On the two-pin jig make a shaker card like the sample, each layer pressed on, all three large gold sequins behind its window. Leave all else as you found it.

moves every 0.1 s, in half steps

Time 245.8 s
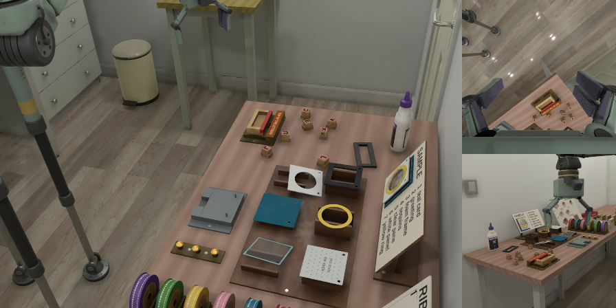C538 R480626539501600509586495551120e402573580

hold
B502499495
B509496482
B517491465
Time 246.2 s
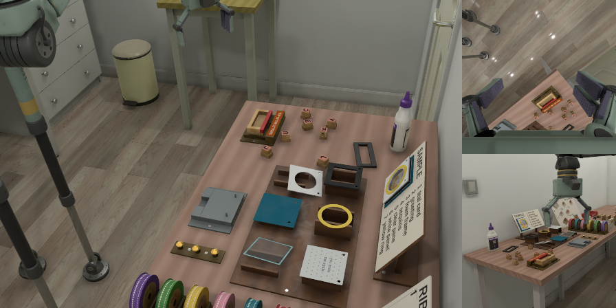C538 R482626536501600509587495550120e405573578

B525486449
B530484440
B531483436
B530483437
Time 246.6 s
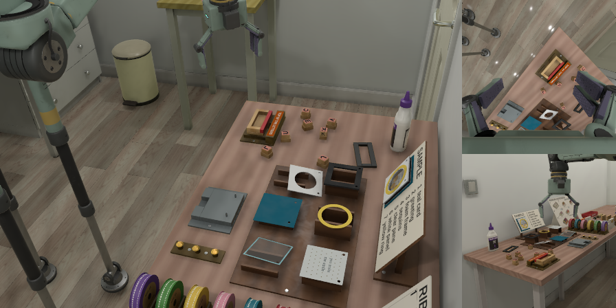C538 R499626497502600508594495533120e429573556

B526485445
B521489457
B512494474
hold
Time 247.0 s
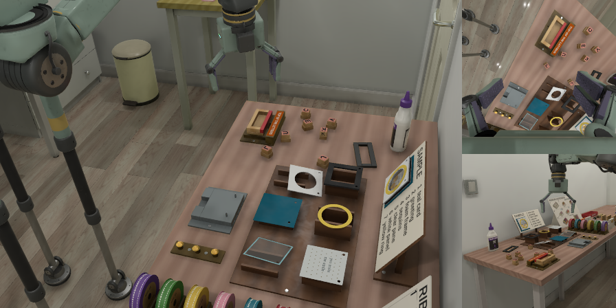C538 R506626474503600509597495522120e445573537

hold
hold
hold
hold
hold
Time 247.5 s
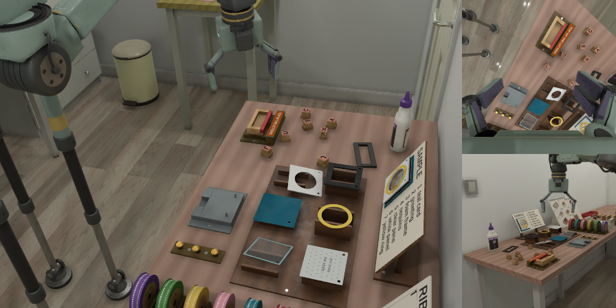C538 R505626475503600508597495522120e444573538

R501500499500504500500
R500502497501508499500
R502504496502514496500
R502506493500520494500
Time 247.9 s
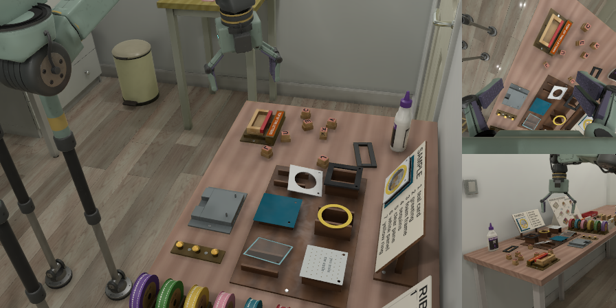C538 R506627474506599509599493515120e444573538

R503508489502528493500
R503510486503534492500
R503510486503536492500
R503508486503536492500
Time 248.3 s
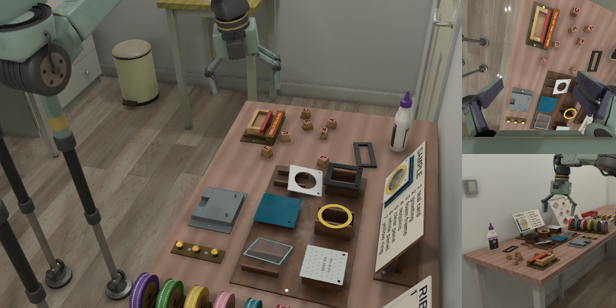C538 R506628471513599508599488490120e444576538

R502508485503538492500
R502508485503538492500
R501508483506538492500
R501506483506536492500
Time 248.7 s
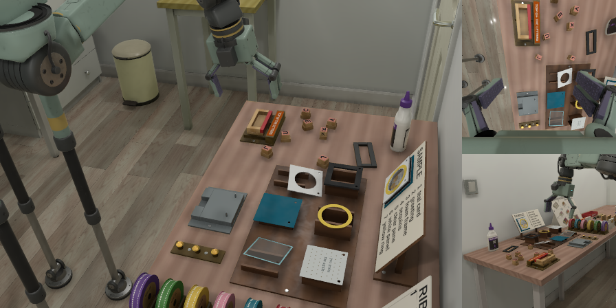C538 R506630468521597507591483463120e445578539

R501506483506536492500
R499506484506536492500
R498506483506536492500
R498506480506536492500
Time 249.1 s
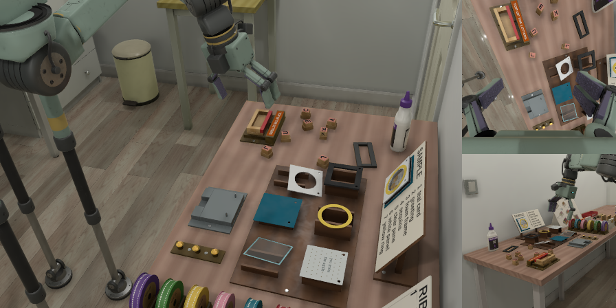C538 R506631464529596505577480439120e445580540

R499506482506536492500
R496506481506536492500
R496504481506536492500e501518504
R496504481507536490500
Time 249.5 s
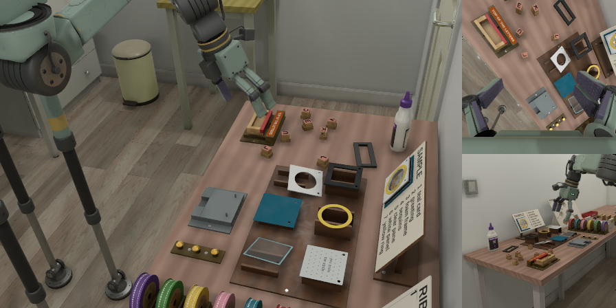C538 R506632460534594501559479422120e445582541

R495504480509536492500
R495504480509536492500
R494504479507534490500
R492504480509534489500
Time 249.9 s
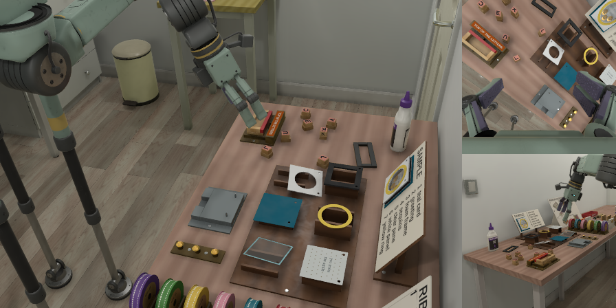C538 R505633456540591497535481408120e445584541

R492504480509534489500
R492502480510536490500
R489502480509536492500
R488502478507536490500
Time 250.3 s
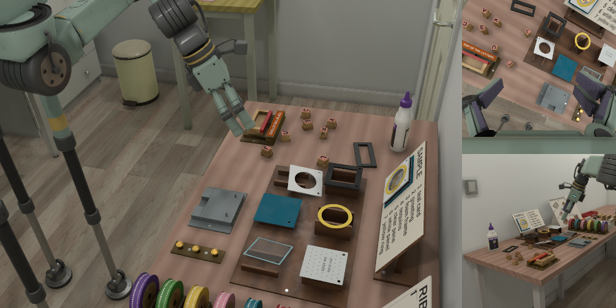C538 R503634452546589492509487401120e445585541

R488502478509534489500
R490502477510534490500
R489502480510532490500
R488502481507530490500
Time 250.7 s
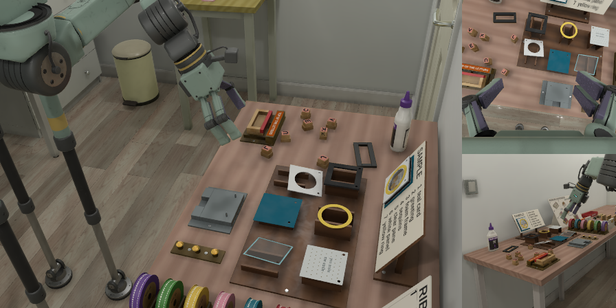C538 R501634447549586487484494402120e444586542

R489502485506522492500
R492502488506518495500
R496500493504512496500
R499500496501506499500
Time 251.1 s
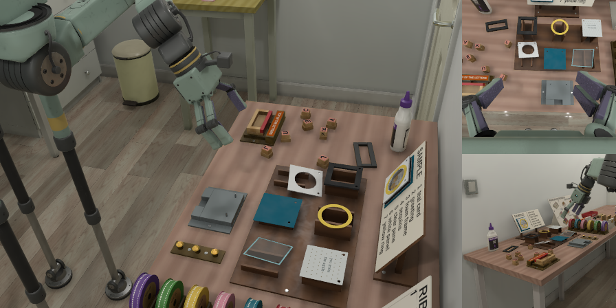C538 R499634444552584483470500405120e444586542

R499500499500504500500
R499500499500502500500
hold
hold
hold
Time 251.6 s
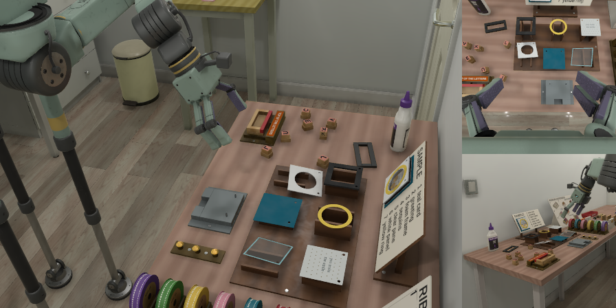C538 R499634444551584483468500405120e444587542

R504504496503500509473
R510510488506500516500
R521520475508500520500
R530528467508500523500
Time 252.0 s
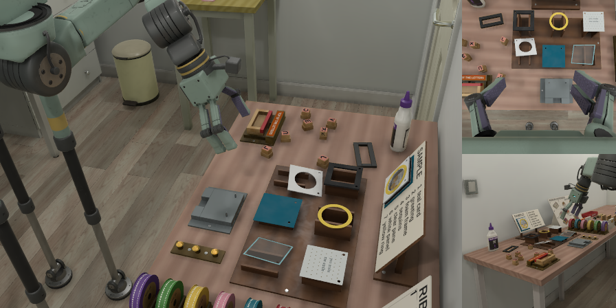C538 R500636443545588485468500405114e450585538

R540538458508500523500
R547546448508500520500
R550552445506500519500
R549556447506500521500
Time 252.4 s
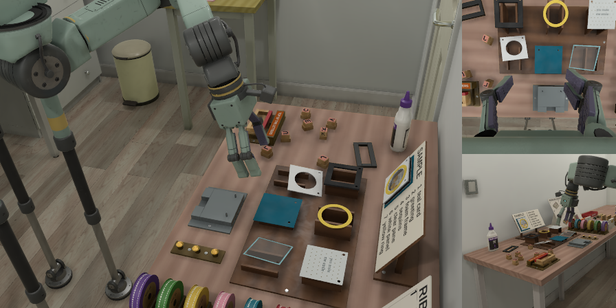C538 R511646431528595491468500405093e466586524

R543556455506500521500
R537552460506502519500
R525546471506502519500
R516536482506500519500
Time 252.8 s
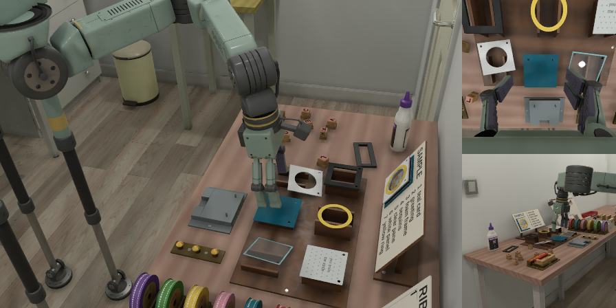C538 R518657423513599496467500405093e477591510

R507528490508500520500
R502518496506500519500
R499510499502500511500
R500504500501500504500
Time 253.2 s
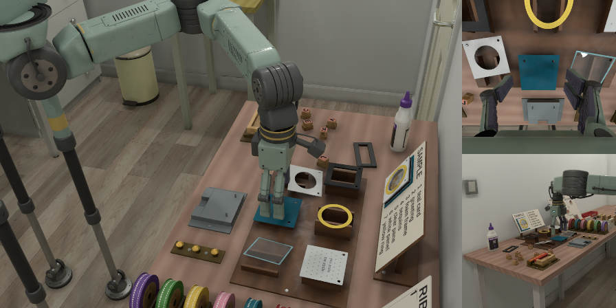C538 R519661422501600500468500405093e481594504

hold
hold
R500500500
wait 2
R500508500
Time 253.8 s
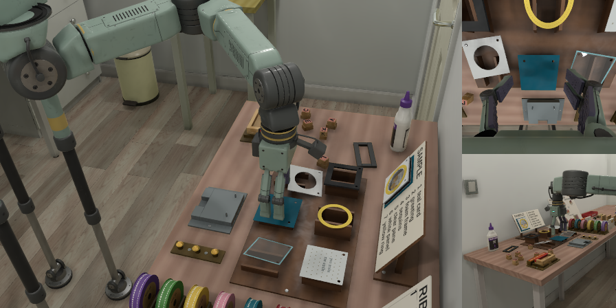C538 R519662422500600500468500405093e481594504

R499514501
R499522501
R499524501
R499526501
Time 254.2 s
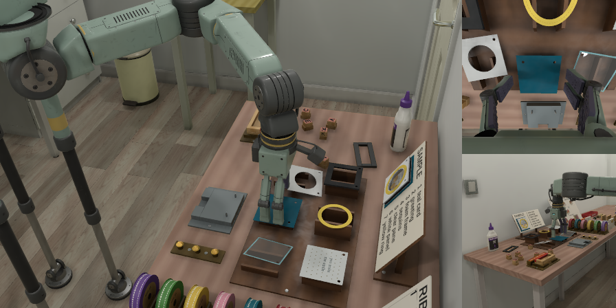C538 R519666422500600500468500405093e481596504

R500520500
R500516500
R500510500
R500506500
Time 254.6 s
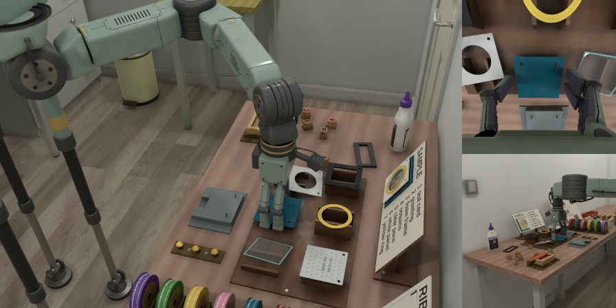C538 R519669422500600500467500405093e481598504

R501504501
hold
R500500500500500500489
hold
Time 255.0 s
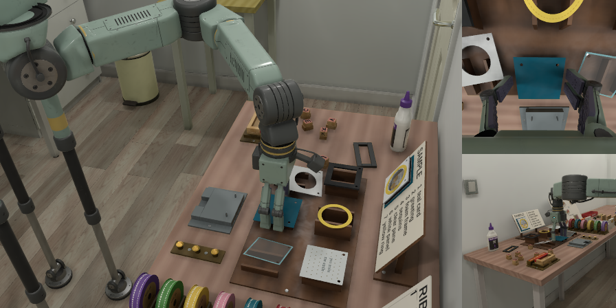C538 R519670422500600500468500405092e481598504

hold
hold
hold
hold
R499492501
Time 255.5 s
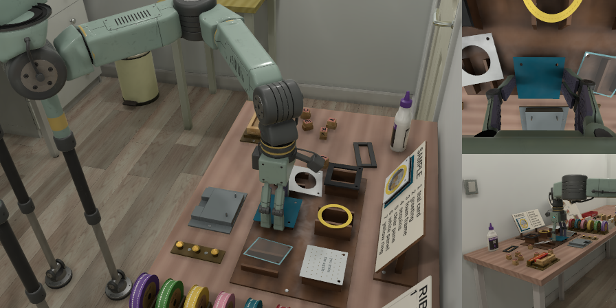C538 R519670422500600500467500405083e481598504

R496480501
R479472506
R456470511
R429476517
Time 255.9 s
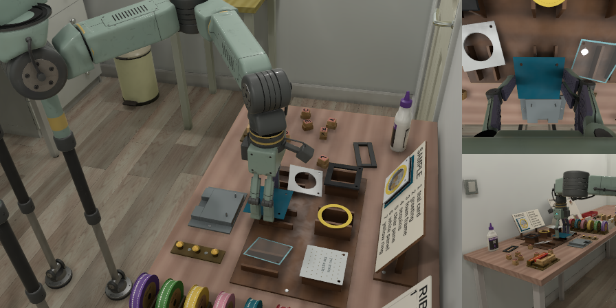C538 R514665423500600500467500405083e479595507

R410484521e474490546
R406494522
R416500521
R433508516
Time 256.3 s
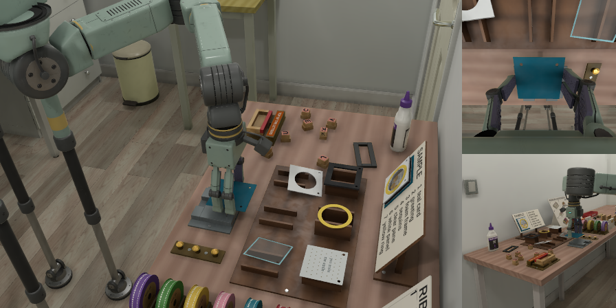C538 R494663428501600500467500405083e474593515

R449512512
R469516507
R484514504
R496510501
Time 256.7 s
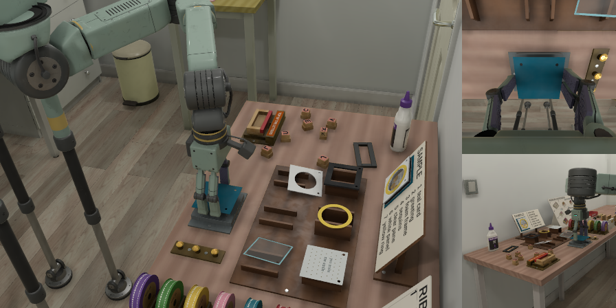C538 R488666429500600500468500405083e472593518

hold
R500502500
hold
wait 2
R500504500
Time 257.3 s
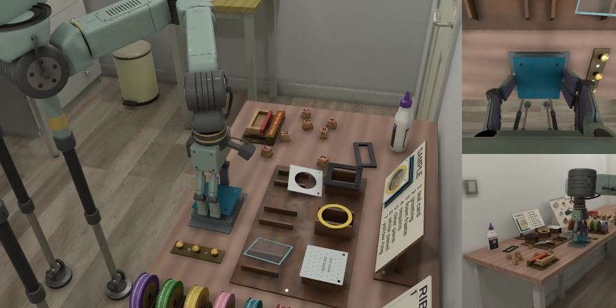C538 R488666429500600500467500405083e472594518

R500506500500498500500
R500508500
R500510500
R500512500
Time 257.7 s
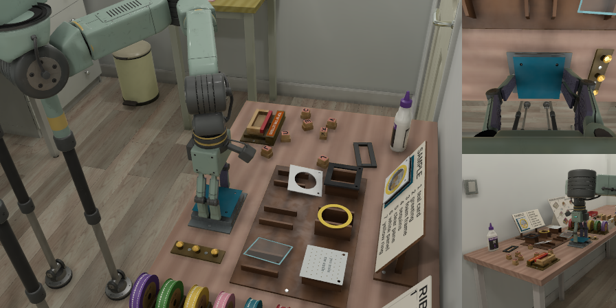C538 R488668429500600500468500405083e472594518

R500510500
R500506500
R501504499499500499505
hold
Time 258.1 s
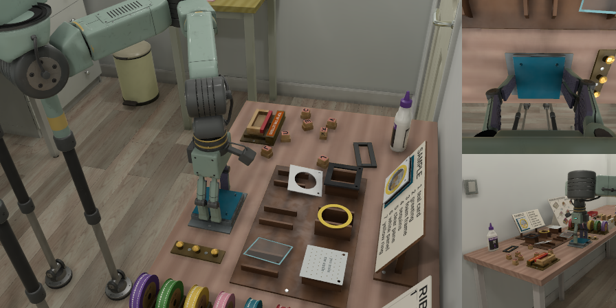C538 R488669429500600500468500405084e473595518

hold
hold
hold
R500494500
R500490500
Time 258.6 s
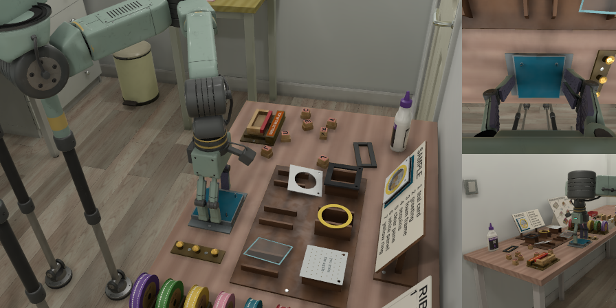C538 R488669429500600499468500405088e472595518

hold
hold
hold
R500500500501500501476
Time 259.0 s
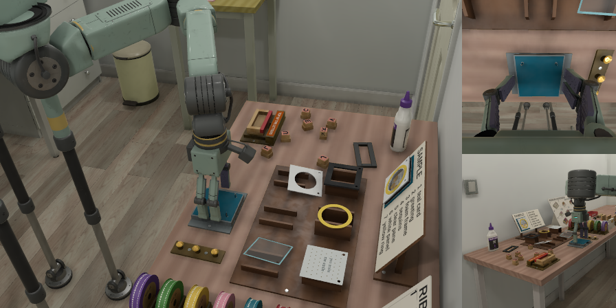C538 R488668429500600499468500405088e472595518

hold
hold
hold
hold
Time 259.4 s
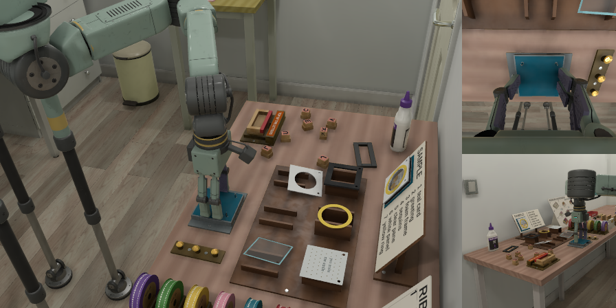C538 R488668429500600500468500405069e473595518

hold
hold
R500504500
R500506500
R500506500
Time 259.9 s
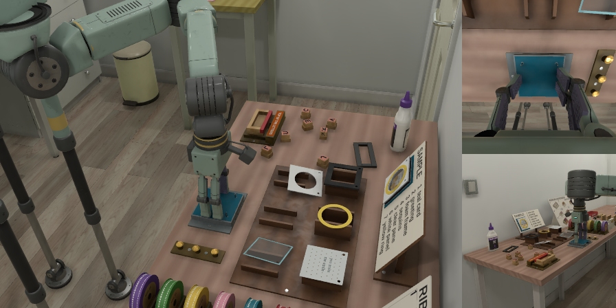C538 R488668429500600500468500405064e473595518

R500506500
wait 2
R500496500
R500486497500500500517
R512470486
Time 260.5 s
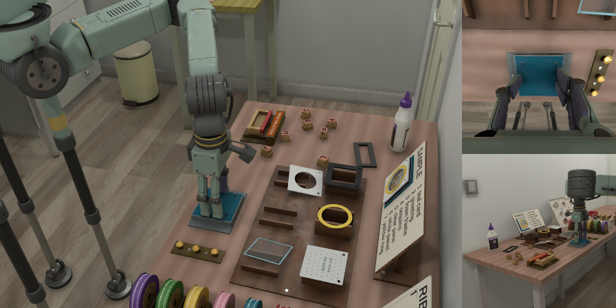C538 R488667429500600500468500405065e473594518

R528460471
R550462451
R566468433
R574476423
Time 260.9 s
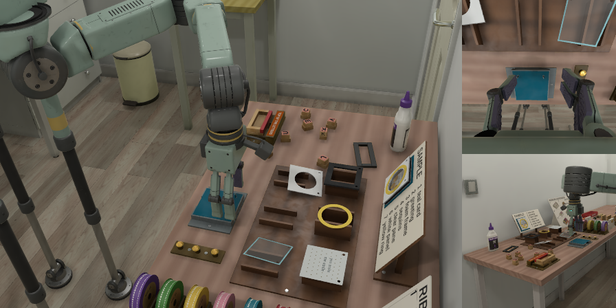C538 R496660422500600500468500405081e478591508

R575482422
R575486422
R578490419
R578494419
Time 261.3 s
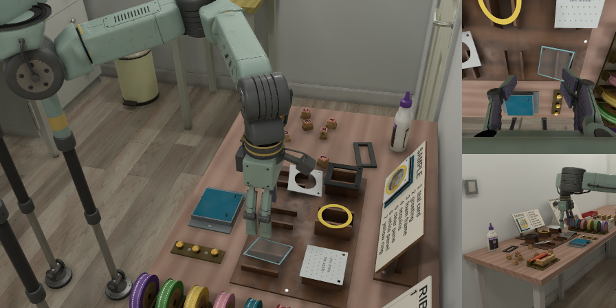C538 R512656405499600500468500405081e486591489

R576496424
R572498428
R565502434
R551504450
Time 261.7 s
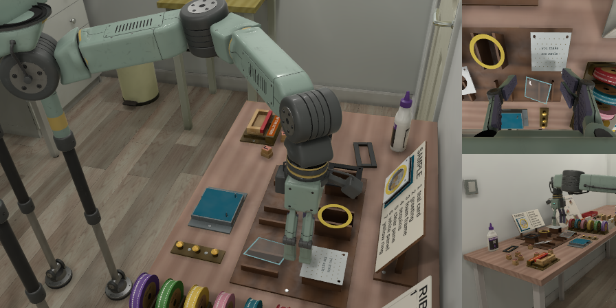C538 R527656389499600500468500405081e489593469

R540504463
R526506476
R518506484
R510506493
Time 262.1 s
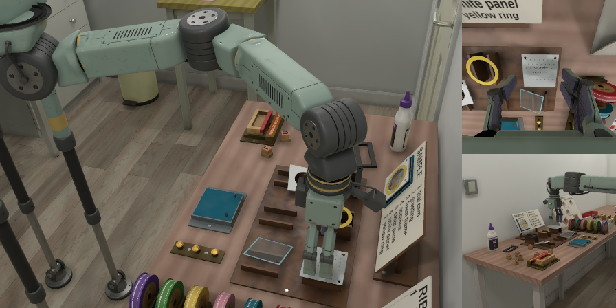C538 R535657382499600500468500405081e489594460

hold
R501502499
hold
hold
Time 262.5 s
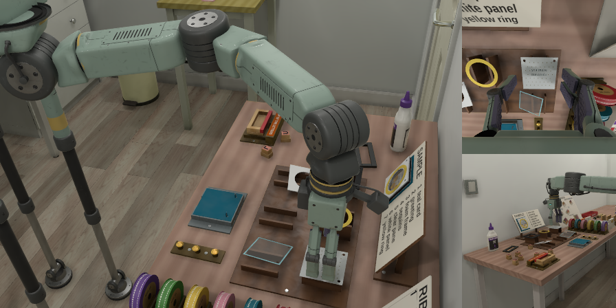C538 R535657381500600500468500405081e489595459

hold
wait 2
R500508500500502500500
R500516500
R499522501
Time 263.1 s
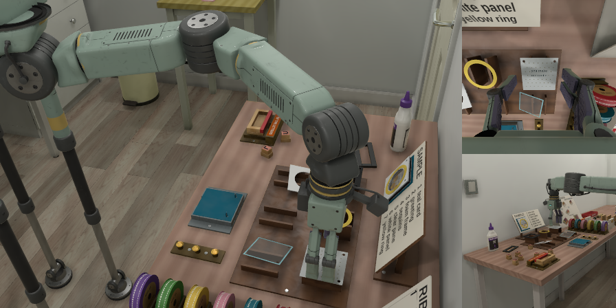C538 R535659381500600500468500405081e489595459

R500522500
R500518500
R500514500
hold
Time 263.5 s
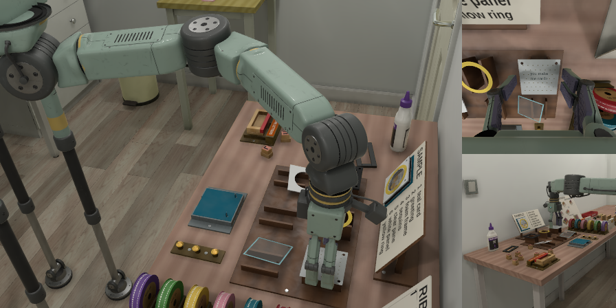C538 R535662381500600500467500405081e489597459

R500504500
R500502500500500500490
hold
hold
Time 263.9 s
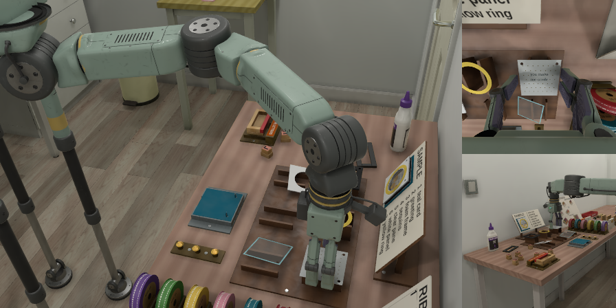C538 R535663382500600500467500405073e489598459

hold
hold
hold
hold
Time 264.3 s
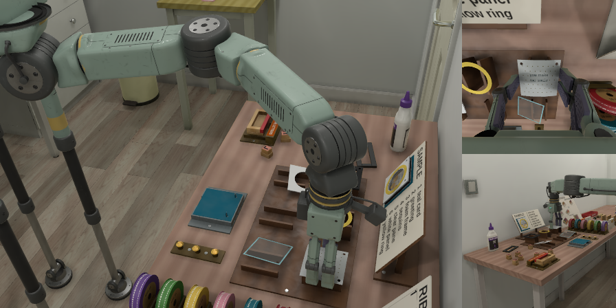C538 R535663382500600500467500405071e489598459

R500490500
R496482504
R482478519
R466480534e501492554
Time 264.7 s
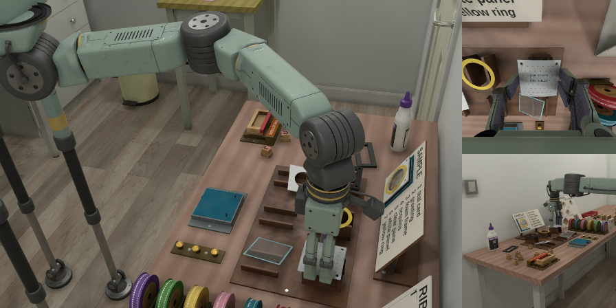C538 R534660383500600500467500405071e489596462

R450484552
R437492564
R429496574
R429498574
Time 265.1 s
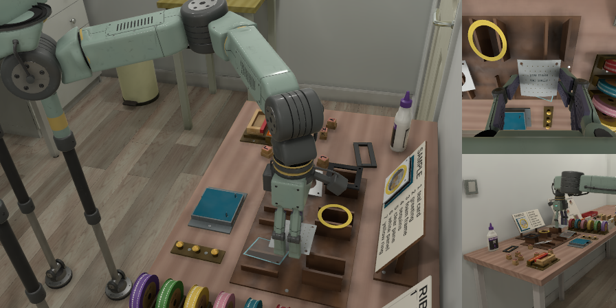C538 R521658396501600500467500405071e488593480

R431502572
R428506572
R429508571
R431510572
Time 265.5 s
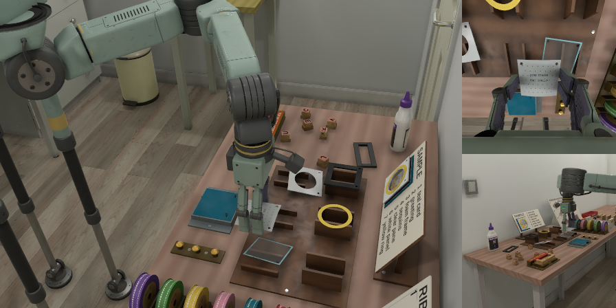C538 R506659411501600500467500405071e483592498

R431512572
R432514568
R443516559
R453518549
